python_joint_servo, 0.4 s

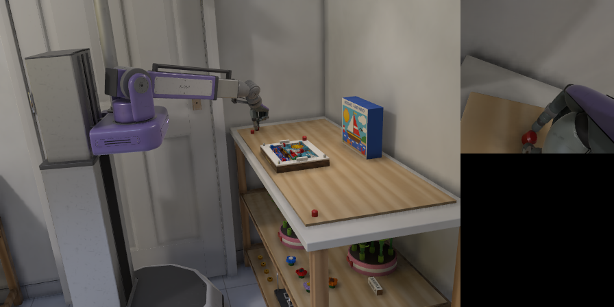R joints -38 78 97 25 -47 -42, 523 456 29, 0 0 -100, 37 93 0, 4, tips 15 31 122, 16 64 122, 6 37 87, -9 32 78, -18 32 70. Torso joints 653. Base. Camera 384 -1516 582, 0 95 -33, 100 -3 -8
arm.servo_j([-0.659, 1.355, 0.097, 0.434, -0.822, -0.739])
arm.gripper.move(0.004)
arm.move_thumb(0.015, 0.031, 0.122)
arm.move_index(0.016, 0.064, 0.122)
arm.move_middle(0.006, 0.037, 0.087)
arm.move_ring(-0.009, 0.032, 0.078)
arm.move_little(-0.018, 0.032, 0.070)
torso.move(0.653)
base.move(0.000, 0.000, 0.000)

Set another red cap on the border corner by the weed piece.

arm.servo_j([-0.659, 1.352, 0.097, 0.435, -0.819, -0.741])
arm.gripper.move(0.000)
arm.move_thumb(0.015, 0.038, 0.122)
arm.move_index(0.016, 0.065, 0.122)
arm.move_ring(-0.009, 0.032, 0.077)
arm.move_little(-0.018, 0.032, 0.071)
